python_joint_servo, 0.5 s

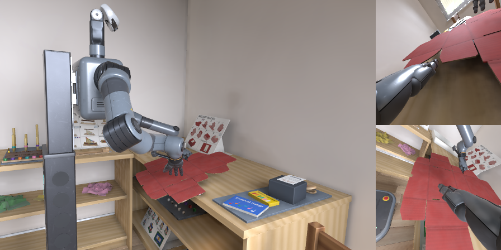R joints -15 58 -36 130 38 -47 -11, 336 -178 793, -5 -6 -100, 55 83 -8, 28, tips 59 103 74, 33 143 96, 6 153 101, -22 144 97. L joints 37 32 -40 52 102 -49 -78, 623 179 739, 9 -20 -98, -40 89 -22, 28, tips 58 -103 74, 33 -143 97, 6 -153 101, -21 -141 101. Torso joints 716. Base. Camera -182 -1169 1216, 51 85 -13, 86 -51 3
right.servo_j([-0.263, 1.006, -0.626, 2.275, 0.670, -0.822, -0.189])
right.gripper.move(0.028)
right.move_thumb(0.059, 0.103, 0.074)
right.move_index(0.033, 0.143, 0.096)
right.move_middle(0.006, 0.153, 0.101)
right.move_ring(-0.022, 0.144, 0.097)
left.servo_j([0.640, 0.561, -0.696, 0.910, 1.783, -0.852, -1.359])
left.gripper.move(0.028)
left.move_thumb(0.058, -0.103, 0.074)
left.move_index(0.033, -0.143, 0.097)
left.move_middle(0.006, -0.153, 0.101)
left.move_ring(-0.021, -0.141, 0.101)
torso.move(0.716)
base.move(0.000, 0.000, 0.000)

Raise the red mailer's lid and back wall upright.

right.servo_j([-0.236, 0.593, -0.784, 2.095, 0.189, -0.844, 0.077])
right.move_thumb(0.058, 0.103, 0.074)
right.move_middle(0.006, 0.152, 0.101)
right.move_ring(-0.021, 0.143, 0.097)
left.servo_j([0.640, 0.559, -0.697, 0.910, 1.782, -0.850, -1.358])
left.move_ring(-0.021, -0.144, 0.097)
